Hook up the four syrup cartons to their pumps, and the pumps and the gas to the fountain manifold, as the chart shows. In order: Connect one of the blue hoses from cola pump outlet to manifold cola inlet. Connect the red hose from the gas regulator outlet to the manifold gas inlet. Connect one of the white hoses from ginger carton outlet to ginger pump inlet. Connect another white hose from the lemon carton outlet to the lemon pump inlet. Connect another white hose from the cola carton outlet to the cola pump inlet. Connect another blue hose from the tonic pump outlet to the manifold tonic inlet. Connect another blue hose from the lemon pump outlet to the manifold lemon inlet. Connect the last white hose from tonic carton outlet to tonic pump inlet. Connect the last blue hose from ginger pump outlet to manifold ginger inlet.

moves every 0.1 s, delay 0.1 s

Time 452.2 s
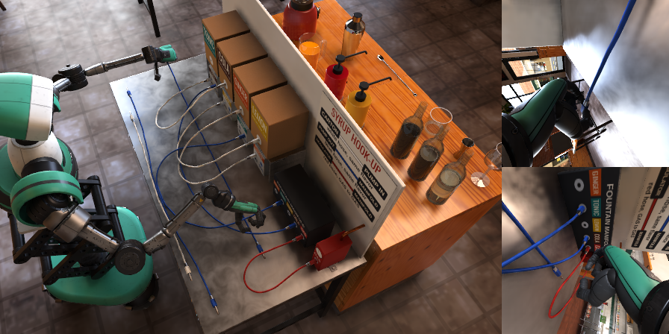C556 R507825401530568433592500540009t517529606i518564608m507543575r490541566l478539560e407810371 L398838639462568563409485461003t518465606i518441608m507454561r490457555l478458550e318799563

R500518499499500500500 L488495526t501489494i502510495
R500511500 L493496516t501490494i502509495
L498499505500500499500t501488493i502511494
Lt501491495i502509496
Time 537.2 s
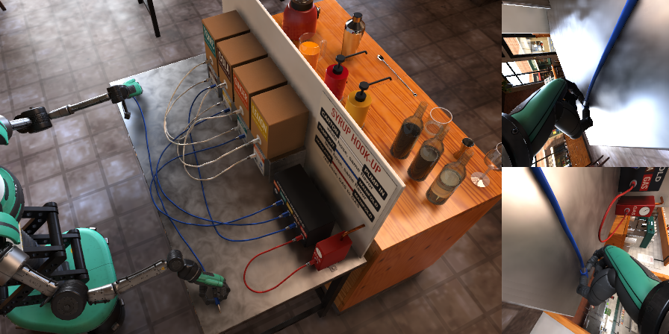C556 R476847344519568429592512537003t520534607i518559607m507545563r490542556l478542551e367811338 L361847588452567556418488444002t518464606i518439607m507455563r490458556l478459551e285816520

hold
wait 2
Rt499512493i502489494
Rt500501500i500499500
Rt500499500i500501500
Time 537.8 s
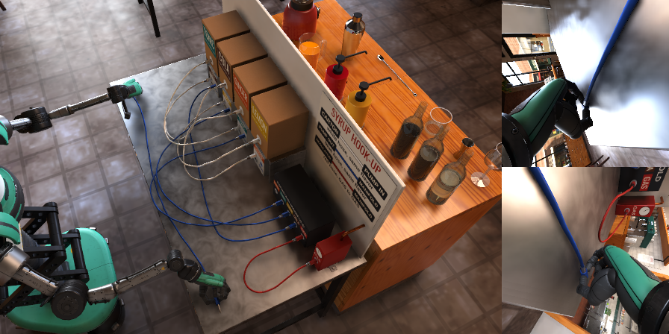C556 R476847345519568429592512537003t520534607i518559607m507545563r489543556l478542551e367811338 L361847588452567556418488444002t518464606i518440607m507455563r490457556l478459551e285816520

Rt500498500i500502500
Rt501497500i500502499
Rt501497501i500503500
Rt499492501i499508500m500499504r500498502l500499501
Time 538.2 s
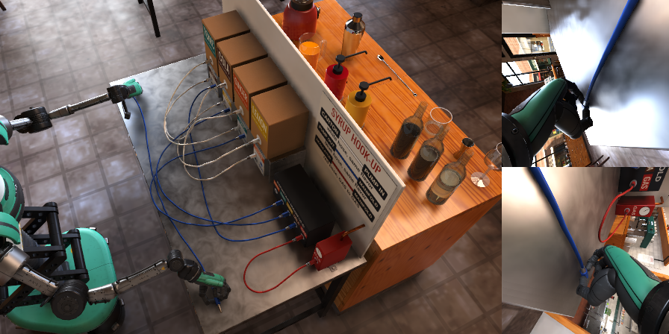C556 R476847345519568429592512537006t520532607i518561607m507545563r489543556l478542551e367811338 L361847588452567556418488444002t518464606i518440607m507455563r490457556l478459551e285816520

R500500501t498492500i499508501m500498507r500498506l500499503
Rt497494499m500498508r500500505
Rm500500506r500500504l501498506
Rm500500504l501499503
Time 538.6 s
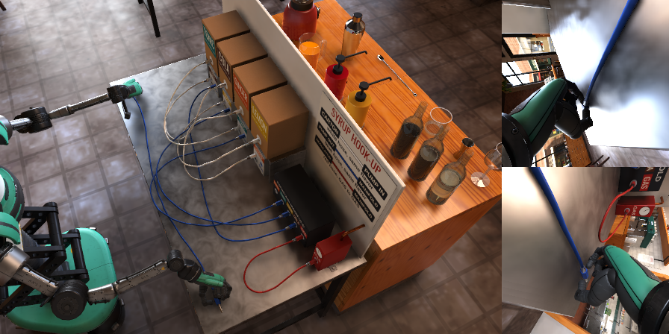C556 R476847345519568429592512537017t518524607i517569608m507543569r490541560l478541553e367811338 L361847588452567556418488444002t518464606i518440607m507455563r490457556l478459551e285816520

Rm500501503r500500502l500500503
R500499500r500500502l500500502
R498497500500500501500
R498495500t500505500i500495500r500499503l501499502
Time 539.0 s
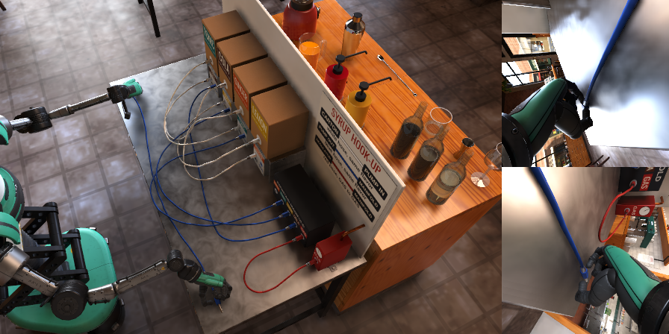C556 R476847344519568429592512537018t517524607i517570608m507544574r490541563l478540557e367811337 L361847588452567556418488444002t518464606i518440607m507455563r490457556l478459551e285816520

R499491500
R500490501t500504500i500498500
R500491501t500504498i501496498m500500499r501500500
R501493501t500498500i500499500m499500500
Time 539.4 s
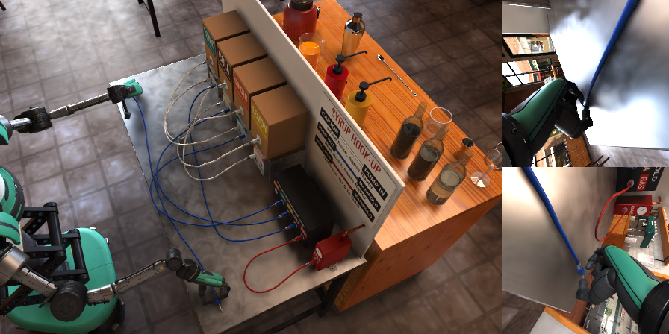C556 R475843344519568429592513537012t517528607i517566608m507544574r490540566l479539559e367810336 L361847588452567556418488444002t518464606i518440607m507455563r490457556l478459551e285816520

R501494501t500498499i500498499
R500496501t500505498i501493498m500500499r500500498l500501498
Rt499500500i500499500m500500501r499500501l500501500
Rt501505499i501496499m500500499r499500499l500500499
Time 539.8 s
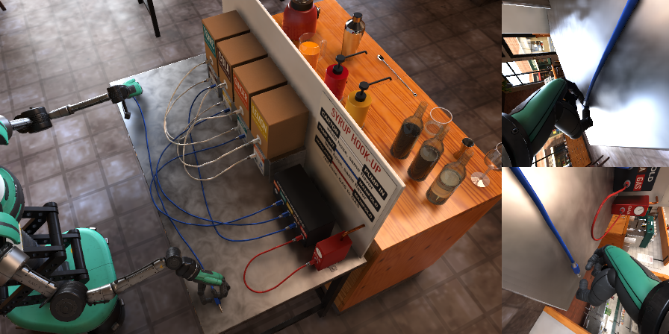C556 R475841344519568429592513537010t517528606i518563607m506544574r491540565l479539559e367809336 L361847588452567556418488444002t518464606i518440607m507455563r490457556l478459551e285816520

Rt500498502i499504502m500500501r500500501l500500501
Rr500500501
Rt500498501
hold
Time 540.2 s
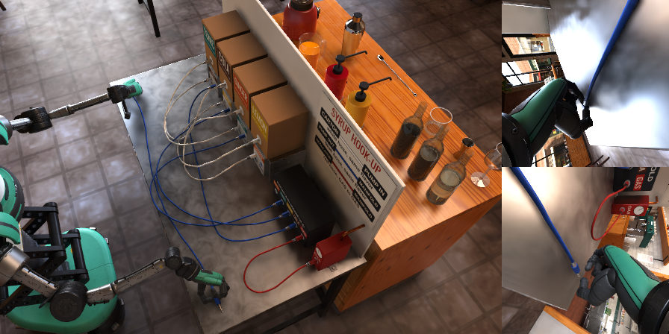C556 R475841344519568429592513537007t518531606i518562607m506544573r490540565l478539559e367809336 L361847588452567556418488444002t518464606i518440607m507455563r490457556l478459551e285816520

hold
hold
R502504503499499501500
R504507504499497501500
R504509504
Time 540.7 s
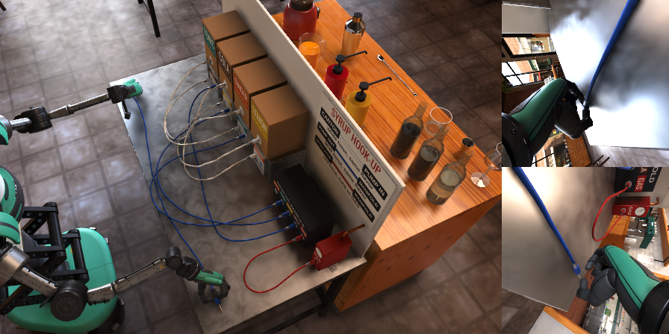C556 R475842345519568429591514538009t518530606i518564608m506544574r490540566l478539559e367809337 L361847588452567556418488444002t518464606i518440607m507455563r490457556l478459551e285816520

R502509502500498500500
R501510501
R501510501
R500511501
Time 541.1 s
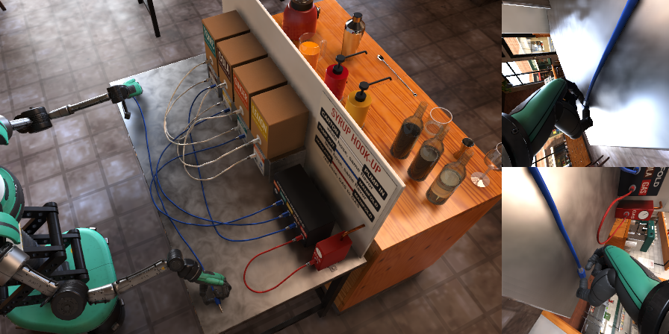C556 R476846345521568429591514540009t518530606i518564608m506544574r490540566l478539559e367810337 L361847588452567556418488444002t518464606i518440607m507455563r490457556l478459551e285816520

R500510501
R500508501
hold
hold
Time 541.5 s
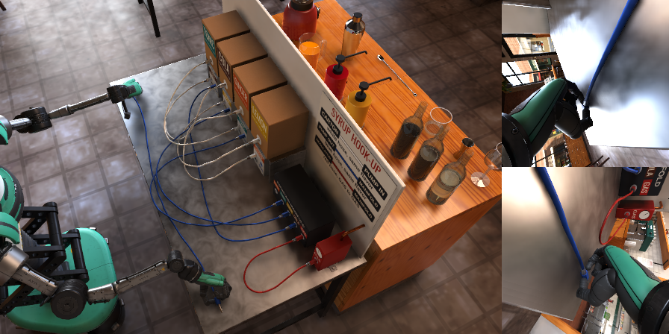C556 R477847345522568430591513540009t518530606i518564607m506544574r490540566l478539559e367811338 L361847588452568556418488444002t518464606i518440607m507455563r490457556l478459551e285816520

Rt500505500i500496501
hold
R499508501499500502500
Ri501495500
R498508500t500497500i501495500
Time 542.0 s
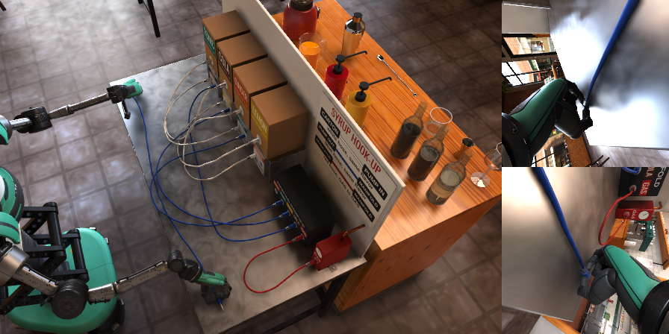C556 R477847345522567430591512540004t517534607i518562608m506544574r490540566l478539559e367811338 L361847588452568556418488444002t518464606i518440607m507455563r490457556l478459551e285816520

Rt500497499i500499499
Rt501507496i502492496m500500499r500500498l501500499
Rt502517491i503484490m500500497r500500497l501500497
Rt503522487i505479487
Rm500500497r500500497
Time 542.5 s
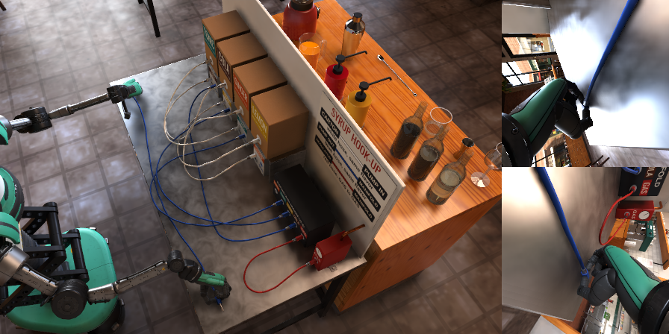C556 R477847345522567429591513540003t518534606i519560607m506544573r490540565l479539558e367811338 L361847588452568556418488444002t518464606i518440607m507455563r490457556l478459551e285816520

Rt502520488m500500497r500500497l500500498
Ri504481488m500500497l501500498
Rm500500497r500500497l501501498
Rt502520487m500500497l500501498
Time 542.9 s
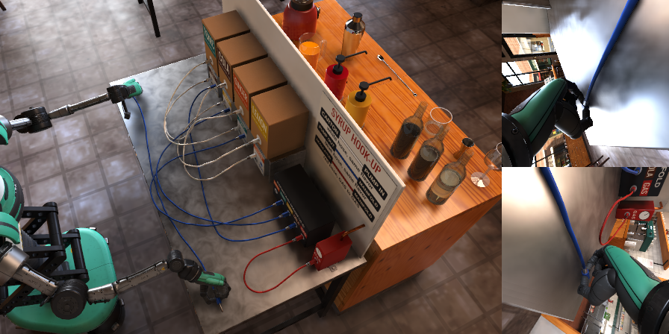C556 R476847346522568429591513540001t518535606i518559607m506544568r490540561l479540555e367811338 L361847588452568556418488444002t518464606i518440607m507455563r490457556l478459551e285816520

hold
Rm500500497r500501497l500500498
hold
Rm500501497l500501498
R499503500 L499504499
R499493501r500501499 L499494498
R497482502 L499483496500501501500
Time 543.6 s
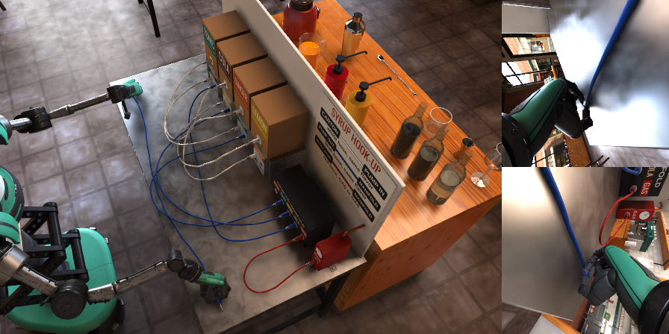C556 R476847345521568429591513540001t518536606i518559607m506545563r490541557l478541551e367811338 L361847588452568556418488444002t518464606i518440607m507455563r490457556l478459551e285816520

R492472501499498499500t503518488i504481489r499501499 L496471494501503500500t502482488i504519488l500499500
R484468499499496497500t502514491i503485492m500501499r499501499l500501499 L491466490502506500500t501486491i502515491m500499499r500499499l500499499
R476464498498495496500t501510493i502489494m500501498 L486461485504509499500t500490494i502511494
R471462496498494496500t500512492i502488493m500500499r500501499 L483458483505511499500t500489493i502512493
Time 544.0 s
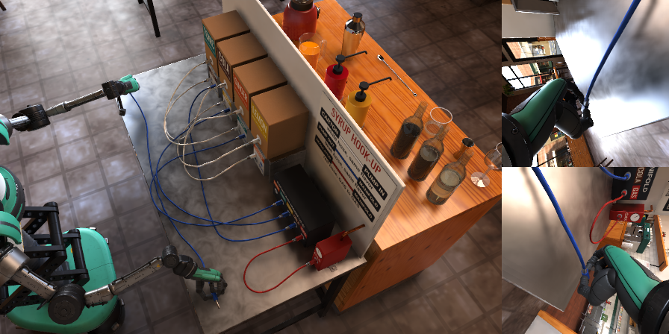C556 R473837346524566429590513543002t518535606i518559607m506545563r490542556l478542551e365810332 L360836585454566559415488448002t519465606i519440607m507455562r490457556l478458551e281815522

R470460495498493496500t501515490i503487492 L482456483505512499500t501487491i500513491
R470459495498492496500t501517489i503485491m500500501r500501500 L483454484505513499500t501484490i501515490m500500501
R471458495498492496500t502519487i504483489m500500501 L483453486506513499500t502482489i502517489
R473457494498493496500t502521486i504481488 L483453488506513499500t502480487i502519487l500500501
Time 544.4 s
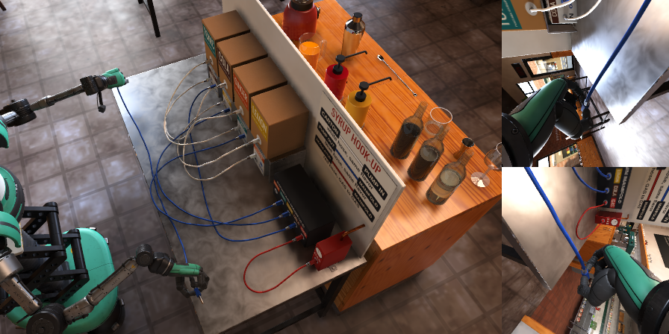C556 R461820344537562431585508552002t518534606i518559607m506545562r490543555l478543550e356804317 L353817578468562572407494464003t518465606i521441607m507454562r490457555l478458550e266811527

R476455494498493496500 L484452489505513499500
R477454494498492496500 L485451490505513499500t502478486i504521487
R478454495498492496500i504481487 L485451491506513499500
R478454495498492495500 L486456492505512499500
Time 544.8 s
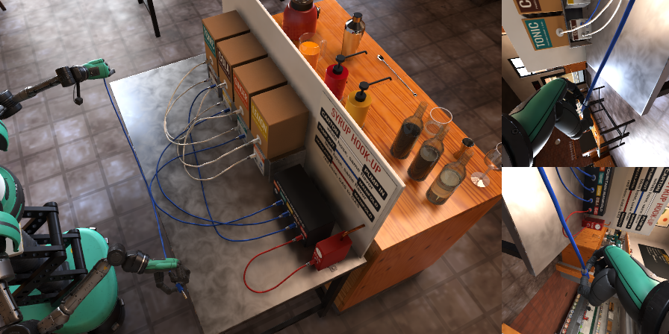C556 R450800342549556434579504562002t518535606i519559608m506545562r490543556l478543550e348792304 L346796574485555582401498483003t518465606i518441607m507454563r490457555l478458551e254803530

R478453494498493495500 L489465494504509499500
R483462493498495496500 L493477496503506499500
R492481496 Lt502479486i504519487
R498495498499500500500 L500498501t501483490i503516490m500500499l500500499
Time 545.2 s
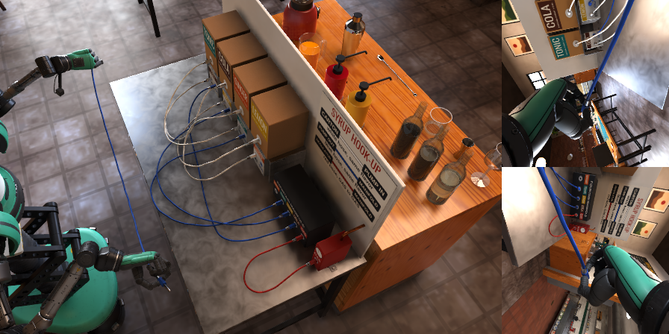C556 R442783340560551438572500569002t518535606i518559608m506545562r490543556l478543550e343795302 L342781571497550587400500497003t518465607i518441608m507454563r490457555l478458551e250801530

Rt502518488i503484489 Lt501487493i502512493m500500498r499499499
Rt501513492i502488493m500500499r500501499 L500500500t501490494i502510494m500500499
Rt500509494i501491495
Li502510494m500500501r500501501
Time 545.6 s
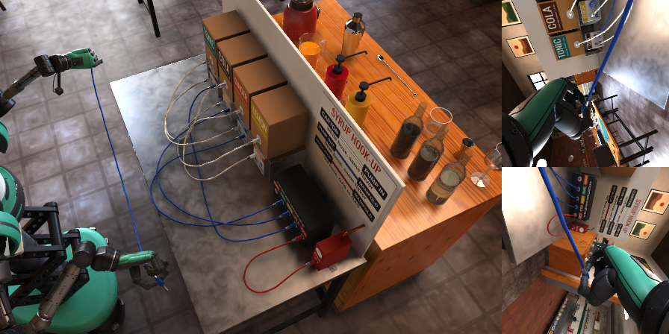C556 R441780340560550438571501570002t518535606i519559608m506545562r490543555l478543550e343795302 L342780571498550587400500498003t518465607i518441608m507454561r490456555l477458550e250801530

R500500499t501509494 L499500500
hold
hold
hold
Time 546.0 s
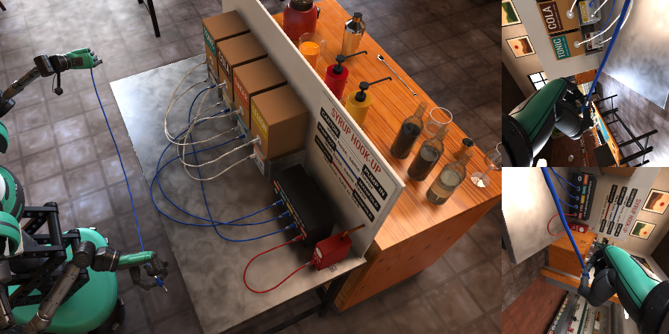C556 R441780339560550438572501570003t518534606i518559608m506545562r490544555l478543550e343795302 L342780571498550587400500498003t519466607i518441608m507454562r490457555l477458550e250801530

Rm500500501r500499501
hold
hold
hold
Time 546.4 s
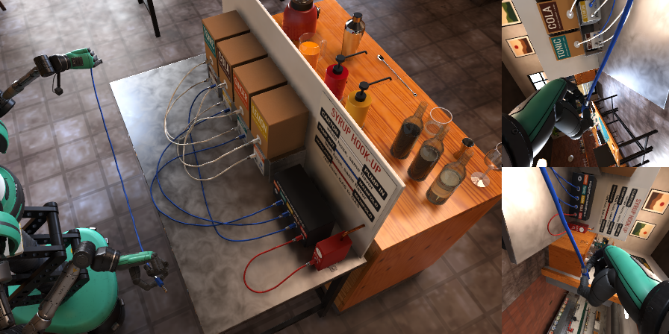C556 R441780339560550438572501570003t518534606i518559608m506545562r490543556l478543550e343795302 L342780571498550587400500498003t519466607i518441608m507454562r490457556l477458550e250801530

hold
hold
hold
hold
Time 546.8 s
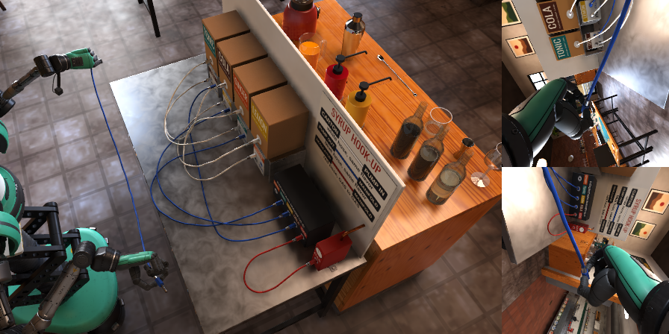C556 R441780339560550438572501570003t518534606i518559608m506545562r490543556l478542550e343795302 L342780571498550587400500498003t519466607i518441608m507454562r490457556l477458550e250801530

hold
hold
hold
hold
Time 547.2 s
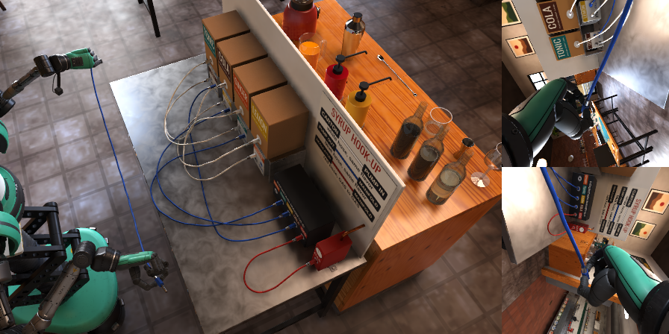C556 R441780339560550438572501570003t518534606i518559608m506545562r490543556l478542550e343795302 L342780571498550587400500498003t519466607i518441608m507454562r490457556l477458550e250801530

hold
hold
hold
hold
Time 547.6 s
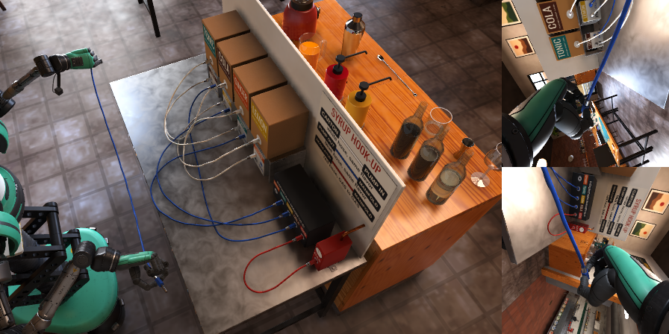C556 R441780339560550438572501570003t518534606i518559608m506545562r490543556l478542550e343795302 L342780571498550587400500498003t519466607i518441608m507454562r490457556l477458550e250801530

hold
hold
B502499500
B507496500
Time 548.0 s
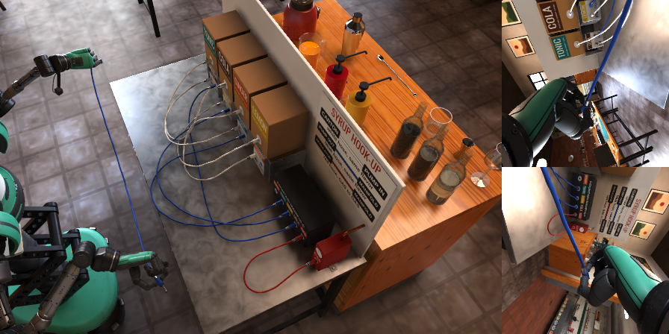C556 R441780339560550438572501570003t518534606i518559608m506545562r490543556l478542550e343795302 L342780571498550587400500498003t519466607i518441608m507454562r490457556l477458550e250801530

B512493500
B517490501
B523488501
B527486501
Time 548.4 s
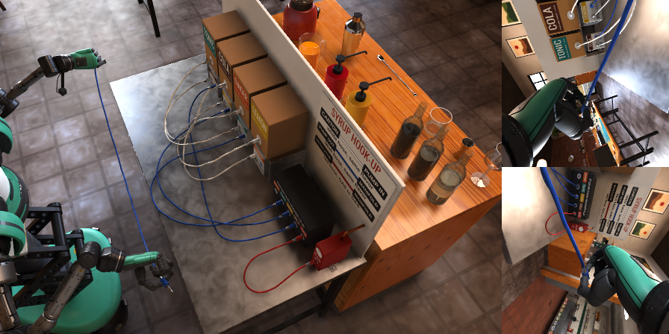C556 R446780339561550438571501570003t518534606i518559608m506545562r490543556l478542550e348795302 L347780570498550587400500498003t519466607i518441608m507454562r490457556l477458550e255801529

R501500500 B531483501
B534481501
Lt499489494l501501501 B537479501
B540478501
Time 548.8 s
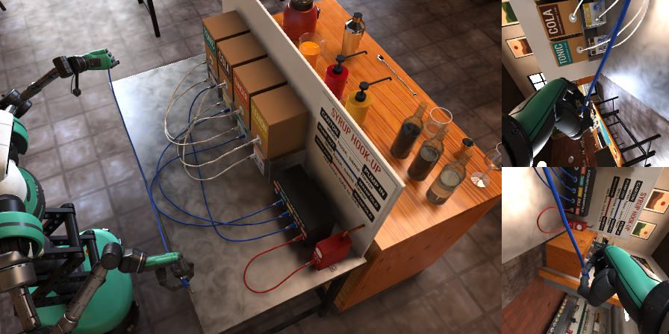C556 R461780338561550438571501570003t518534606i518559608m506545562r490543556l478542550e364795301 L361780569498550587400500497003t519466607i518441608m507454562r490457556l477458550e270801527

B542477501
B543477501
Rt500509495i502491495 B544476501
B543476501
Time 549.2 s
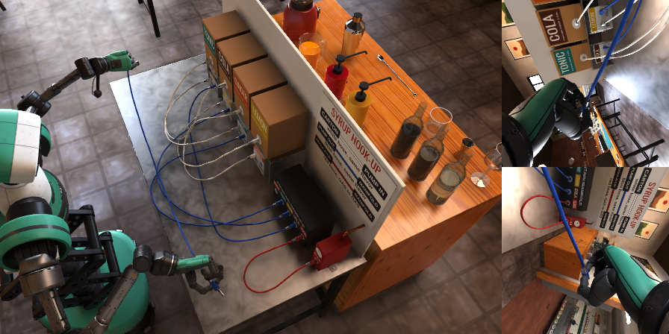C556 R482780337561550438571501570003t518534606i518559608m506545562r490543556l478542550e384795299 L382780567497550587400500497003t517466606i518441608m507454562r490457556l478459551e290801525

B542477501
B541478501
B539479501
B535480501
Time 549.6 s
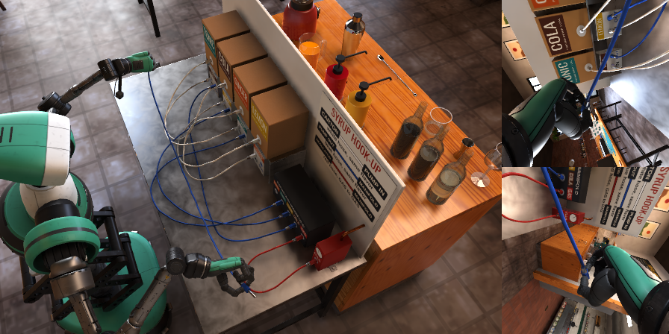C556 R504780335561550438571501571003t518534606i519559608m506545562r490543556l478542550e406795297 L402780566497550587400500497003t517466606i518441608m507454562r490457556l478459551e311801524

B532482501
B528484501
B524487501
B519490500
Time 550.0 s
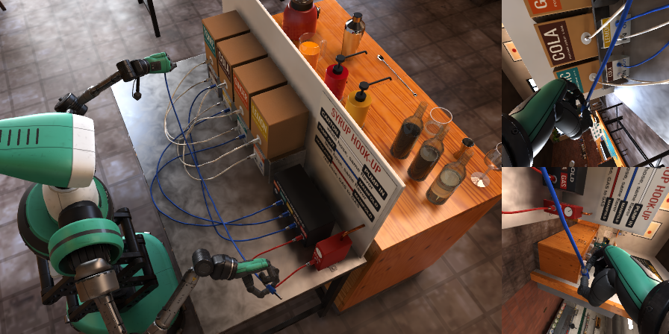C556 R520780334561550438571501571003t518534606i519559608m506545562r490543556l478542550e422795296 L418780564497550587400500496003t517466606i518441608m507454562r490457556l478459551e326801522

B514492500
B509495500
Lt501490495
hold
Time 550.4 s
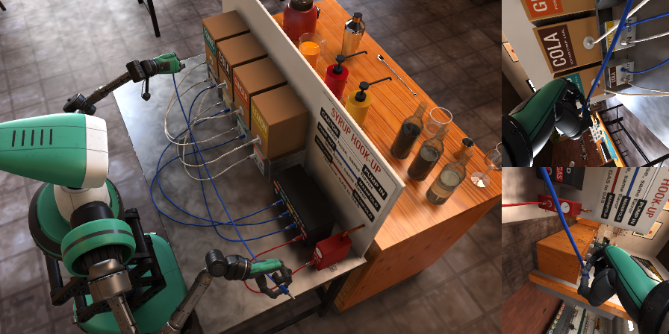C556 R528780334561550439571501571003t518534606i519559608m506545562r490543556l478542550e430795295 L426780564497550587400500496003t517466606i518441608m507454562r490457556l478459551e334801521

hold
L499500500
hold
hold
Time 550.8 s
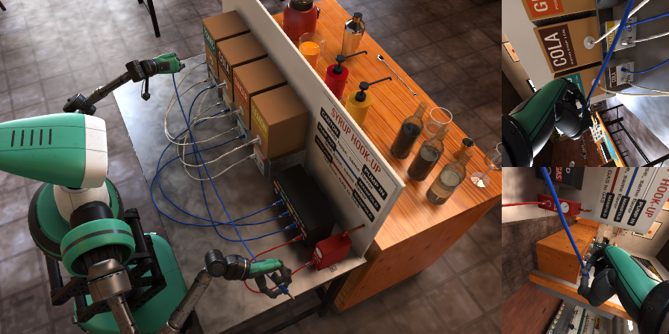C556 R527780334561550438571501571003t518534606i519559608m506545562r490543556l478542550e430795295 L425780564497550587400500496003t518466607i518441608m507454562r490457556l478459551e334801521

hold
hold
hold
hold
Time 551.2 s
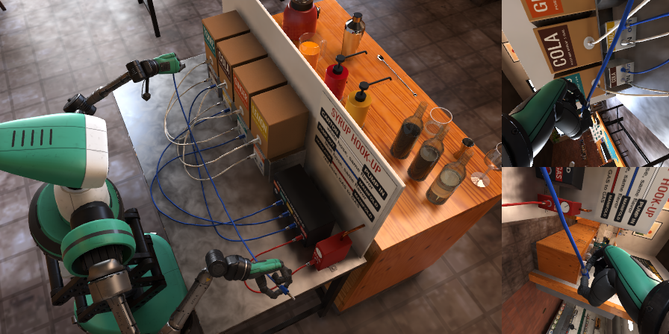C556 R528780334561550438571501571003t518534606i519559608m506545562r490543556l478542550e430795295 L425780564497550587400500496003t518466607i518441608m507454562r490457556l478459551e334801521

Re503510506
Re506520513
Re508524516
Re508523518
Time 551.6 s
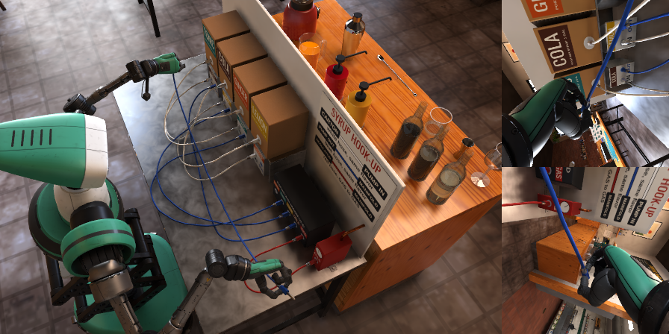C556 R528780334561550439570501571003t518534606i519559608m506545562r490543556l478542550e431799298 L425780564497550587400500496003t518466607i518441608m507454562r490457556l478459551e334801521

Re506517514
hold
hold
hold
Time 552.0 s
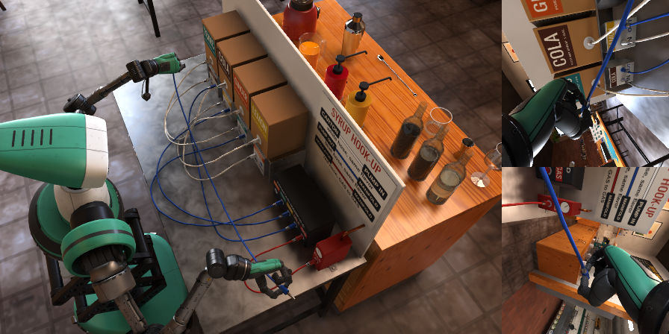C556 R528780334561550439571501571003t518534606i519559608m506545562r490543556l478542550e433806304 L425780564497550587400500496003t518466607i518441608m507454562r490457556l478459551e334801521

hold
R493500521499494501500 L509502485500506500500
R487500541497487503500 L519505469499511500500
R485499548497485503500 L522506464499513500500
R485499548497484503500t501511494i502489493 L522505464499513500500t502487494i503512492
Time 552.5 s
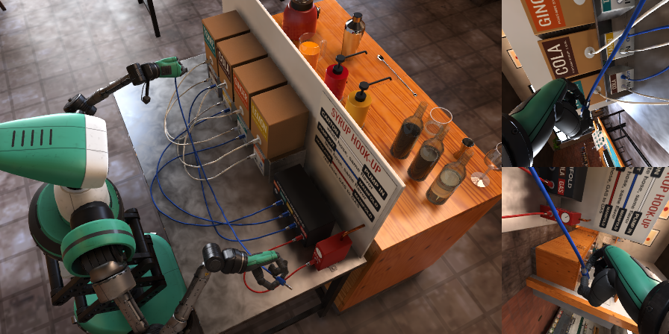C556 R525780343566550443564504577003t518534606i519559608m506545562r490543556l478542550e435805303 L430781557504550587400500504003t518466607i518441608m507454562r490457556l478459551e334801521

R484500548497484504500t501514493i502487492 L522505464499513501500t502485492i503514491
R485500548497484504500t502516491i503485490 L522505464499514500500t502483491i503516489
R486501548497484503500t502518490i503483489e517491509 L522505464498514500500t502481489i501518487
R486503548498484503500t502520488i503481487e518497515 L522505465498513500500t502479487i503520486
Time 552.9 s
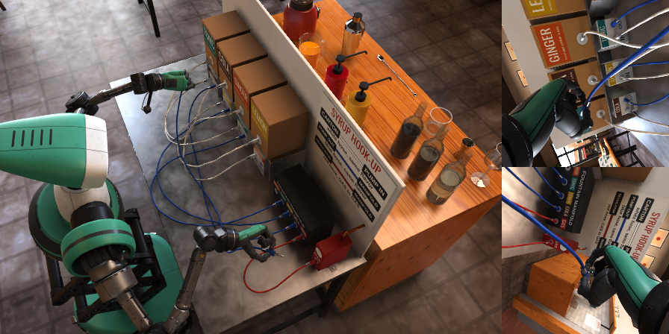C556 R519780364575550457544511589003t518534606i520559608m506545562r490543556l478542550e440799304 L440784542520551584403499524003t518465607i519441608m507454562r490457556l478459551e337800523

R487506548498484504500t503521487i505481486e518502518 L523505465499513500500t503478486
R488509546497484504500t503523486i505479486e517505520 L523506464499514500500i504520485
R489514545497484503500 L523505464498514500500
R490518544498484503500 L522505465498514500500
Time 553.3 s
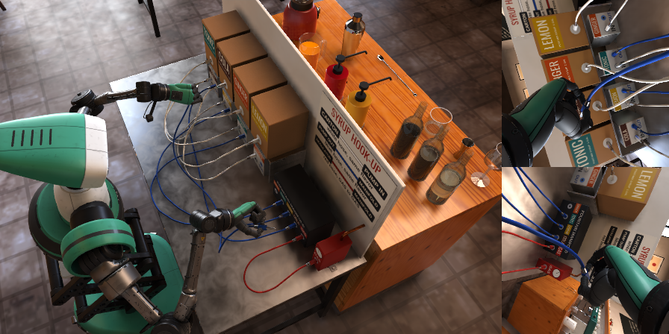C556 R513783385581552472522517596003t518534606i518559608m506545562r490543556l478542550e448799311 L450786526535552578409499542003t518465607i519441608m507454562r490457556l478459551e343799524

R491522543498484504500 L523505465499514500500
R492525542497484504500 L523505465499514500500e526514495
R493527541497484503500 L522505465498513500500
R493528540497484503500 L522505465498513500500
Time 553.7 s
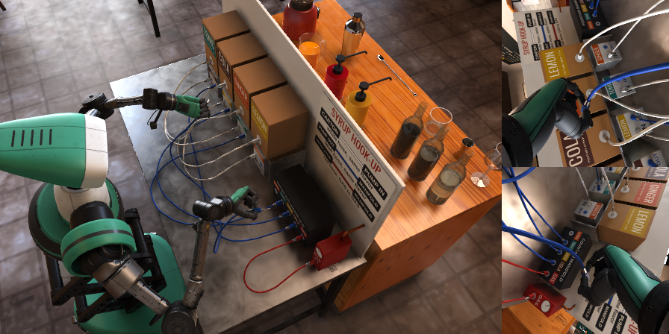C556 R510792405582556489498522597002t518534607i518559608m506545562r490543556l478542550e453803321 L461789510550553568420499560003t518465607i519441608m507454562r490457556l478459551e353803523

R493528540498484503500 L523505465499514500500
R493528540498484503500 L522505465499514500500
R494529540497485503500 L522505466499513500500
R494527537497486503500 L521505468499512500500
